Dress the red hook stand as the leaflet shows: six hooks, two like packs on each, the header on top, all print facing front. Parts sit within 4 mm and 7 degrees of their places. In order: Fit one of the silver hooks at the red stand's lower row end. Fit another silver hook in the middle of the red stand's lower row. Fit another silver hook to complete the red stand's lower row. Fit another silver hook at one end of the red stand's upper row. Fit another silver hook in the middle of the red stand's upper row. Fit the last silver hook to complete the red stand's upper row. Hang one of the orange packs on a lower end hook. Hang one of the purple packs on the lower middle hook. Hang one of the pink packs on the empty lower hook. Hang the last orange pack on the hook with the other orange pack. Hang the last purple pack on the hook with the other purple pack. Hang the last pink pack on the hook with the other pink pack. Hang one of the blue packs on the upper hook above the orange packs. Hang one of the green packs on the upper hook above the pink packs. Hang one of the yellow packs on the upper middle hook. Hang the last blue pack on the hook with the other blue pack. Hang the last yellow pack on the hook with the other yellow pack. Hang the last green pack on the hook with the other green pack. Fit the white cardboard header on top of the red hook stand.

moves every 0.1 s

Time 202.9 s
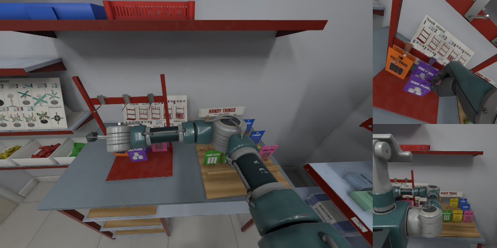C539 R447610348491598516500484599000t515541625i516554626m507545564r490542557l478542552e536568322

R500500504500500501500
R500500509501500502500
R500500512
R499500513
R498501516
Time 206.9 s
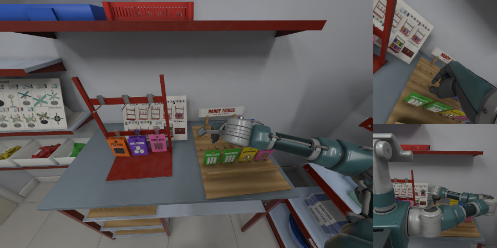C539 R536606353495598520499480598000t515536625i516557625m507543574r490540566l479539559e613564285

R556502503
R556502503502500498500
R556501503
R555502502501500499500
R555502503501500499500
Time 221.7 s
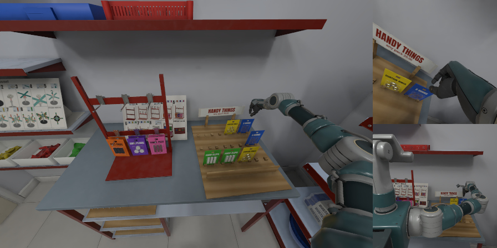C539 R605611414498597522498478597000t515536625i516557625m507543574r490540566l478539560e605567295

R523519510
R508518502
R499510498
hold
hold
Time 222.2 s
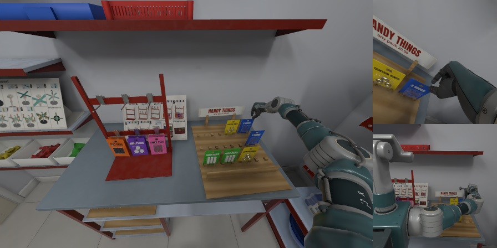C539 R609618416499597523498477597000t515536625i516557625m507543574r490540566l478539560e600571299

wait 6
R498498497
hold
hold
hold
R500503498t500498499i500501500
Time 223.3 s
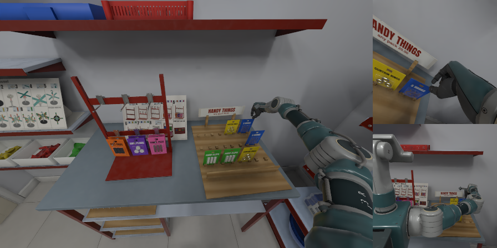C539 R609618415499597523498477597000t515536625i516557625m507543574r490540566l478539560e600570299

R501509499499499500500
R501513499
R499513498
R499507497
Re496499503
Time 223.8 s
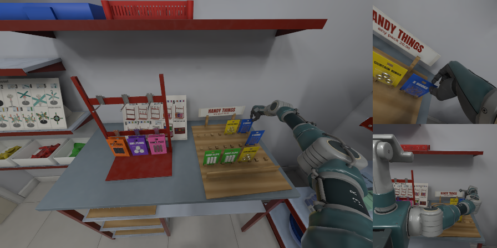C539 R610623416498598522497478598001t515535624i516558625m507543574r490540566l478539560e598573300

R498498497
hold
Rt500502500i500498500
Rt500504500i500496500
Ri500496500
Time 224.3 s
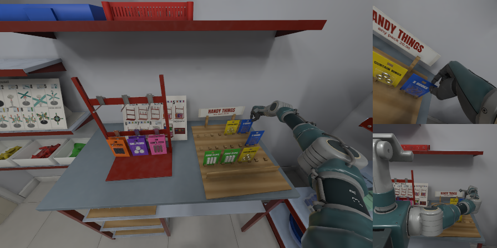C539 R610624416498598522497478598000t515537624i516556625m507543574r490540566l478539560e598573300

Rt500504500i500495500
Rt500503500i501496500
Rt500503501
Rt500502500i500497499
Rt501506497i501493497m500500498r500500498l501500498
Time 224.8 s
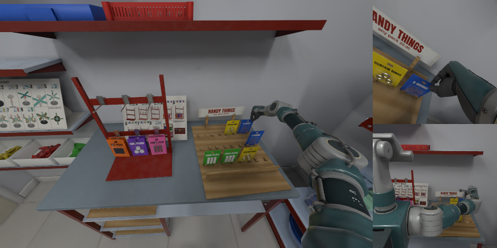C539 R610624416498598522497478598000t515539625i516553626m507543574r490540566l478539560e598573300

Rm500500497r500500497
R498494498t501508497i502491497m500500497l501500497
R498489498i501492498m500500497r500500497
R498484497m500500497r500500497l500500498
R498482496m500500497l500500498
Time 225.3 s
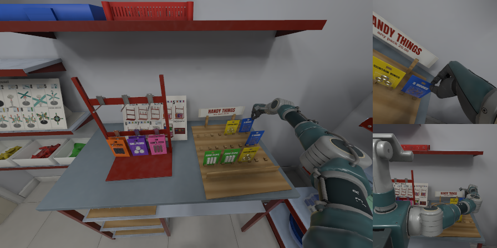C539 R610620416498598522497478598000t515539624i517552626m507543569r490540561l479539556e599571300

R498482497m500500497r500500497l500500498
R498485498
R498491498m500500497r500501498l500501498
hold
hold
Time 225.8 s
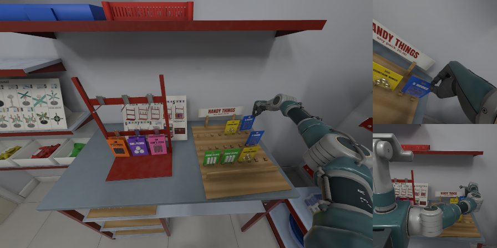C539 R610615416499598522497478598000t515539624i517552626m507543565r490541558l478540553e600569300

Rm500501499r500501499l500501499
R498498496
R496496490
R492494483
R483490473
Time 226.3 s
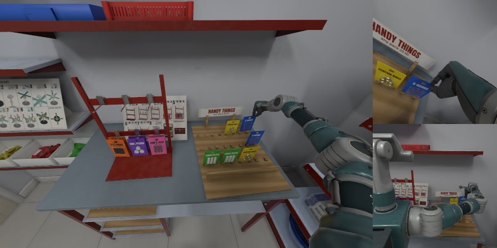C539 R608614411499598522497478598000t515539624i517552626m507544564r490542558l478541552e604568295

R472487466
R461485469e520489476
R453485477500500501500
R447486486
R446487490500500501500
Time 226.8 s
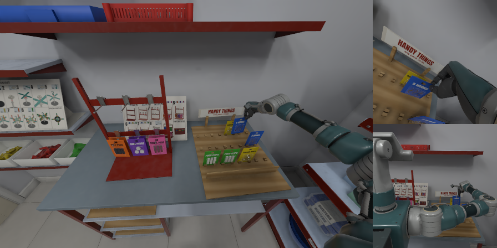C539 R586607400498597523497477597000t515539624i517551626m507544564r490542558l478541552e613565285

R446486493
R447486494500500501500
R448486495500500501500e490496514
R451487496
R462490497
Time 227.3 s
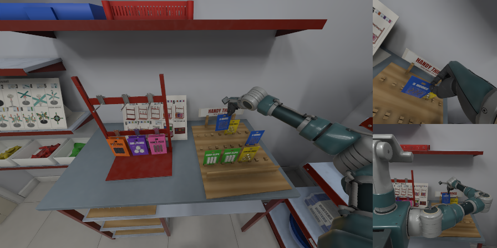C539 R561599398497597523498477597000t515539624i517551626m507544564r490542558l478541552e609562291

R475493498
R488496498
hold
hold
hold
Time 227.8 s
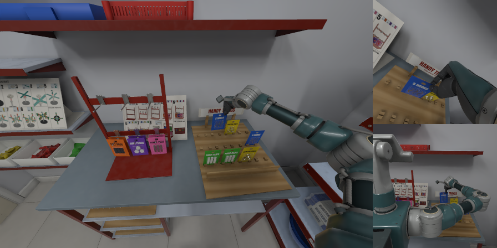C539 R556598397497597523498477597000t515539624i517551626m507544564r490542558l478541552e607562293

hold
hold
R499500499
R499500500
hold
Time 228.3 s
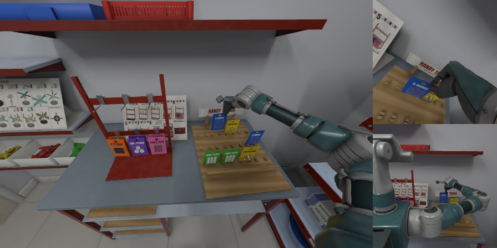C539 R556598398497597523498477597000t515539624i517551626m507544564r490542558l478541552e606562294

hold
hold
B497504501
B490512504
R498499497 B483522507
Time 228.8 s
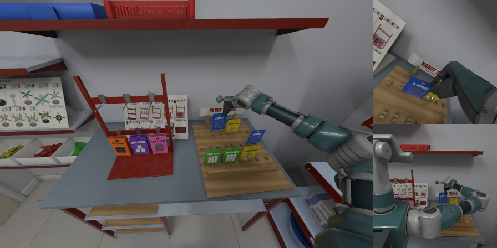C539 R556599397497597523498477597000t515539624i517552626m507544564r490542558l478541552e606562293

Rt502509498i501493498r499501500 B480525508
B485519506
hold
hold
hold
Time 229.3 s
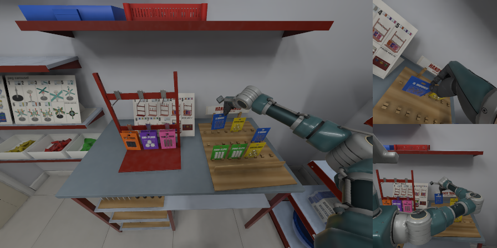C539 R557599398497597523498477597000t515539625i517551626m507544564r490542558l478541552e607563294

hold
hold
hold
hold
hold
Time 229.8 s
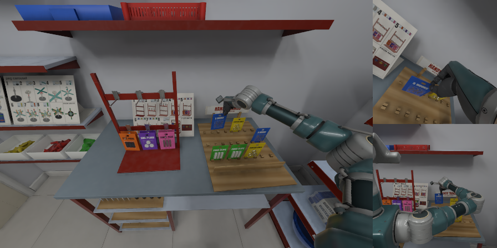C539 R556598398497597523498477597000t515539625i517551626m507544564r490542558l478541552e607562294

hold
hold
R492496493
R483492487
R471486478
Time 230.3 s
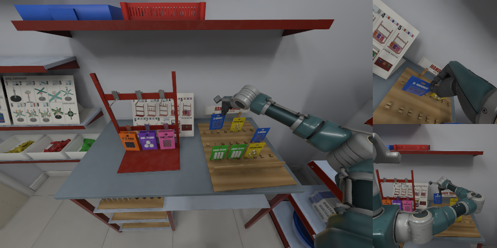C539 R552597395497597523498477597000t515539625i517551626m507544564r490542558l478541552e606562293

R461483471
R455481467
R454480466e492492510
R454481466e488490512
R455482466e487491513
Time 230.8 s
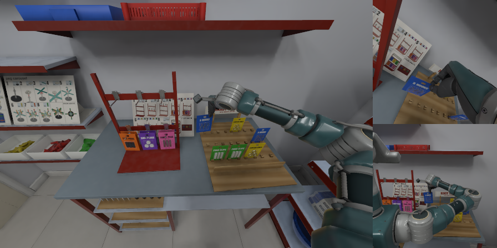C539 R530587378497597524498476597000t515539625i517551626m507544564r490542558l478541552e603559297

R454483466500500501500e483494516
R454483466e479493518
R453484466500501501500e475491520
R452485466e471487521
R451485468
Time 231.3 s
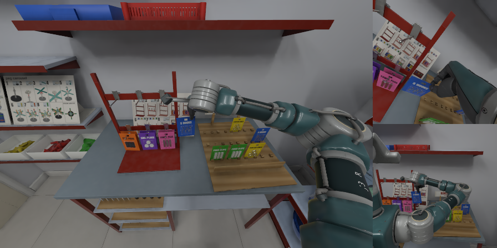C539 R506579361496597524499476597000t515539625i517551626m507544564r490542558l478541552e591554307

R451485470500500501500
R449485472
R448486474501501501500
R446485478e447483516
R445485482
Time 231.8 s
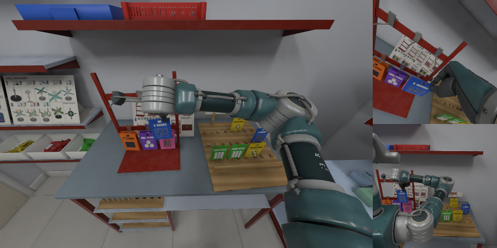C539 R479571348495597526501474597000t515539625i517551626m507544564r490542558l478541552e567547318

R444485487500500501500e445483508
R444486491e447476502
R443486494e449467495
R443486496501500501500e448470491
R443486499e447482490
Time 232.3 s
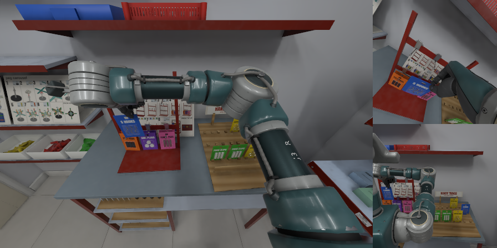C539 R450564345494597526501475597000t515539625i517551626m507544564r490542558l478541552e539533319

R444488503e448490489
R453491511e456489487
R464494519e468490488
R481496521
R494499518
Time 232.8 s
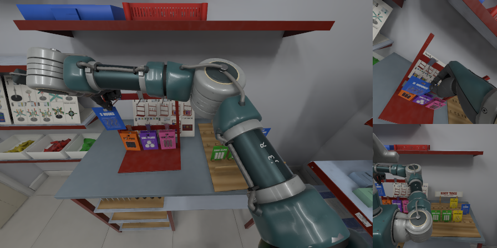C539 R432561353494597525501475597000t515539625i517551626m507544564r490542558l478541552e519528313

R501501511
R502500504
hold
hold
hold
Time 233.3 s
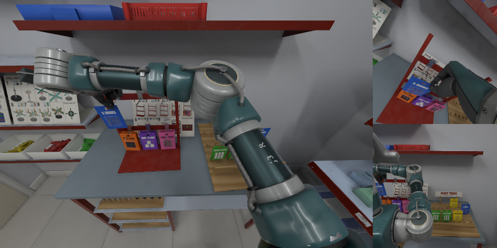C539 R432561355494596526501474597000t515539625i517551626m507544564r490542558l478541552e519529313

hold
hold
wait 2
R501500499
hold
hold
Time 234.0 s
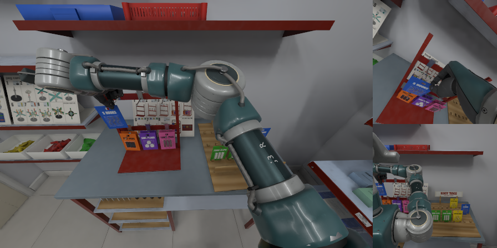C539 R432562355494596526501474597000t515539625i517551626m507544564r490542558l478541552e519529313

hold
R502501502498500500500
R504503506496501501500
R504503510496501501500
R502502512497500501500
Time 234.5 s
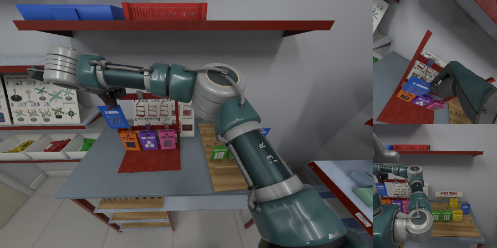C539 R433563358493597521502479598000t515539625i517551626m507544564r490542558l478541552e520531314

R500501513
R499500513
R499500516
R498501519
R499502521
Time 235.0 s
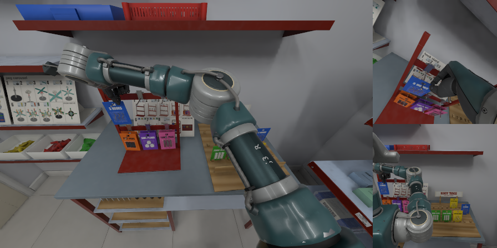C539 R433563367493598520502480598000t515539625i517551626m507544564r490542558l478541552e518533314

R499502521
R499501517e492503498
R499501511e494501498
R499500504
hold
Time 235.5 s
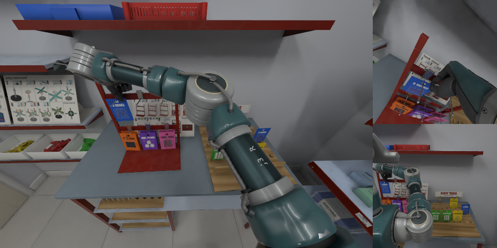C539 R432564374493598520502480598000t515539625i517551626m507544564r490542558l478541552e515534314

R501500499
hold
hold
hold
R500498498
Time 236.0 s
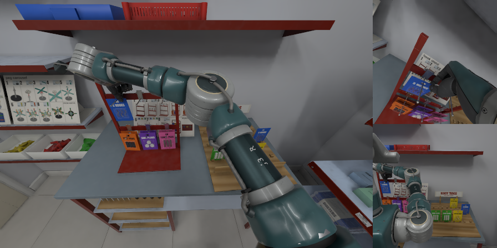C539 R432564374493598520502480598000t515539625i517551626m507544564r490542558l478541552e515534314

R499497498
R499498498499500500500
R499499498499499499500
hold
hold
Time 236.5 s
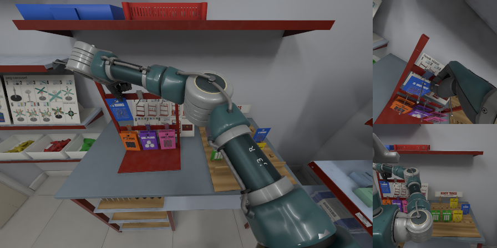C539 R432564374493598519501481598000t515539625i517551626m507544564r490542558l478541552e515534313

hold
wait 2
R499499497
hold
R499499497501500501500
hold
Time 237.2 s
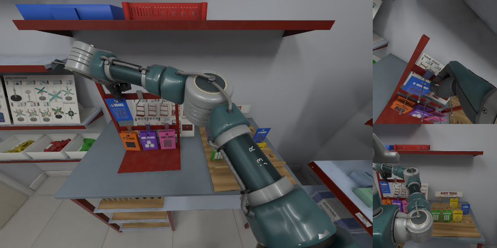C539 R432563374493598520501480598000t515539625i517551626m507544564r490542558l478541552e515534313

hold
R501500499
Rt501507498i501496499
Rt500502499i500499499
R500498499t500499500i500501500
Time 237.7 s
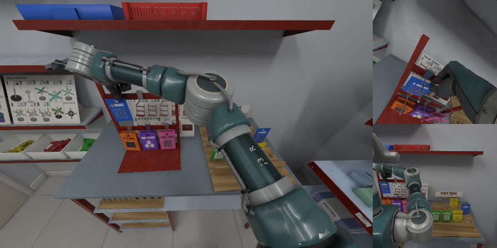C539 R432564374492598520501480598000t515539625i517552626m507544564r490542558l478541552e515534313

Rt500499500i500501500
R500497498t500499500i499503501
R500495498t500499500i499505501
R500492498t501497500i499507501
R500490498i499505500
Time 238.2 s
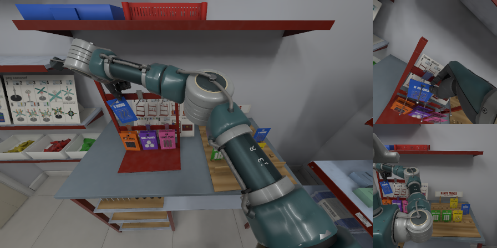C539 R432562374492598520501480598000t515535625i516552626m507544564r490542558l478541552e515533313

R500488497t500499499i499506500m500500502r500499502l500499501
R501489490t500502499i499506500m500499506r500498503l501498503
R503490481i499506500m500500506r501498504l500499502
R512493469t500502500i500505500m500500506r501498504l500500502
R523495462i500504499m500500505l500500502e530489506
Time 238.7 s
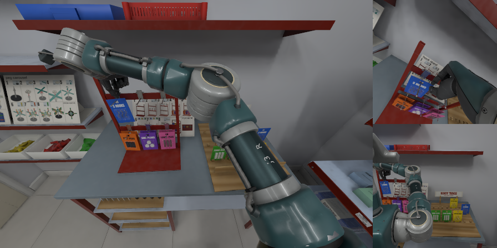C539 R434557367492598520501480598000t515536624i516554626m507544570r490540562l478540555e519530313

R538498465r500500502e543491508
R549500472r500500502e550495508
R554505479499500499500l500500502e554501507
R555509483r500500502e553505505
R554513486r499501502l501500503e553507502
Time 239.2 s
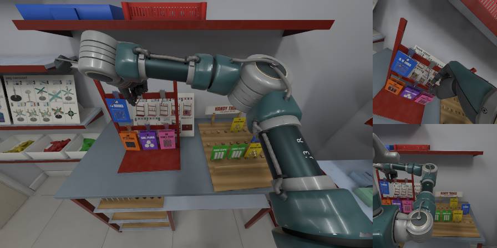C539 R457558353493597521501479598000t515536625i516557625m507544574r491539565l478539558e544528317

R554515489499501498500e553509499
R554518492e552512496
R553520494e552515493
R552522498500500498500e552517490
R552522500e550519487
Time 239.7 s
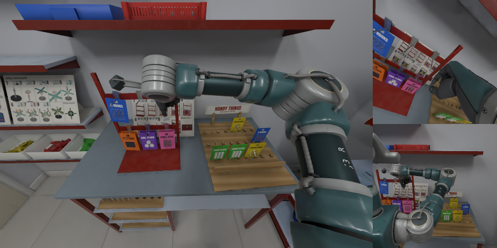C539 R486567350494598521502479598000t515536625i516557625m507544574r490540567l479540560e572534314

R551523502500500498500e550519483
R551522503e548520479
R551522504500501498500e548519475
R551522504
R551523504500500498500
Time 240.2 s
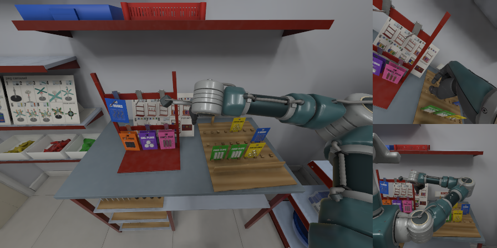C539 R513579353497598521502479598000t515536625i516557625m507544574r490540567l479540560e596544302

R552522505501500498500
R552522505
R551522505
R551522505500500499500e531512457
R551522505
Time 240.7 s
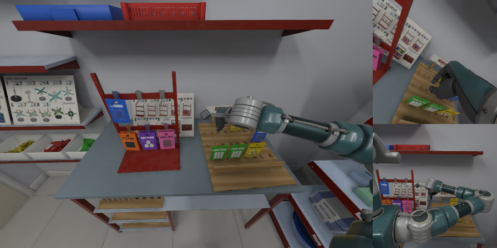C539 R540591356499598522501478598000t515536625i516557625m507544574r490540567l479540560e615554282

R551521505501501499500
R551523505
R551523505
R550525504
R544529503
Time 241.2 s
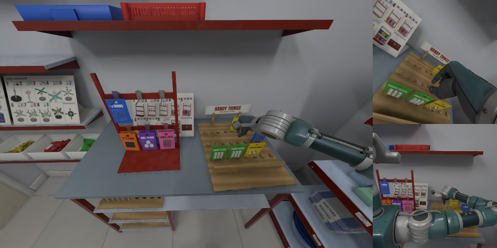C539 R567603359500598522502478597000t515536625i516557625m507544574r490540567l479540560e624559263

R535531502
R520526501
R507520500
R500510499
hold
